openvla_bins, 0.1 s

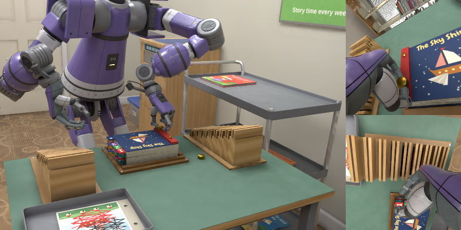R -273 13 1069, 89 45 10, -46 84 30, 28, tips 15 26 125, 21 68 126, 4 69 125, -12 69 121. L -44 58 1314, -4 95 32, -73 -24 64, 11, tips 18 -28 107, 17 -64 108, 6 -45 63, -10 -43 56. Base. Camera 538, 4 -95 -31

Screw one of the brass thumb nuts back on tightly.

128 128 128 128 128 128 75 128 128 128 128 128 128 128 128 128 128 128 128 128 128 128 128 126 128 27 128 130 129 128 125 129 128 128 128 128 128 128 128 128 128
